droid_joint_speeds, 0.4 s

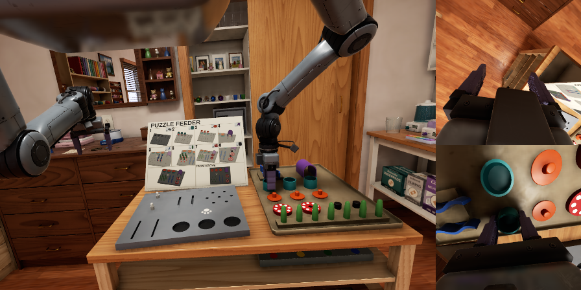R joints 65 51 -109 90 -52 -15 42, 408 -329 31, 0 0 -100, -100 9 0, 45. L joints 12 5 4 101 5 -97 8, 543 326 193, 28 8 -96, 30 -95 1, 94. Torso joints 637. Base. Camera -300 -103 361, 97 -6 -23, -8 -99 -8

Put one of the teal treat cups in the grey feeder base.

[0.11, 0.10, 0.09, 0.45, -0.27, -0.15, 0.31, 0.63, 0.00, 0.00, 0.00, 0.00, 0.00, 0.00, 0.00, 0.00, -0.001, 0.000, 0.000, 0.000]
